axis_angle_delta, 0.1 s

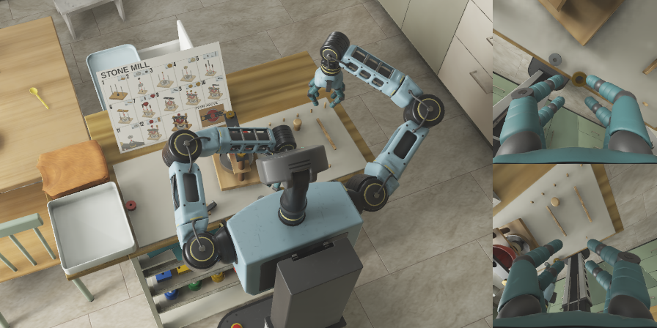R 439 -299 282, 0 1 -100, -49 -87 -1, 34, tips 18 -25 131, 19 25 131, -19 24 131, -19 -25 131. L 317 -99 97, -1 1 -100, 55 -83 -1, 31, tips 19 23 131, 19 -24 131, -19 -24 131, -19 24 131. Base. Camera -532 362 1649, 51 -21 -83, -37 -93 1

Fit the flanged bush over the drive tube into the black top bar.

right position: -1.9 -3.8 1.0; rotation: -0.02 0.00 1.00 18.7; gripper: 3.4; thumb: 0.0 -0.1 -0.1; index: 0.0 0.0 0.0; middle: 0.0 -0.1 0.0; ring: 0.0 0.0 0.0
left position: -0.3 -1.7 -1.6; rotation: -0.36 -0.21 0.91 1.5; gripper: 3.2; thumb: 0.0 0.0 0.0; index: 0.0 0.0 0.0; middle: 0.0 0.0 0.0; ring: 0.0 0.0 0.0
base: 0.0 0.0 0.0
